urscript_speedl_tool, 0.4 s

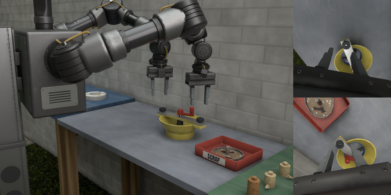R 215 331 1257, 0 100 0, -98 0 -22, 48. L 59 330 1420, 0 100 0, 99 0 17, 48. Base. Camera 508, 0 24 97, 100 0 0

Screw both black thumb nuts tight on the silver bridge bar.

speedl(in_tool([0.078, 0.094, -0.086, 0.00, 0.00, 0.00]), a=5) # right
rq_move(145) # right
speedl(in_tool([0.007, -0.122, -0.084, 0.00, 0.00, 0.00]), a=5) # left
rq_move(145) # left
set_base([0.000, 0.000, 0.000])
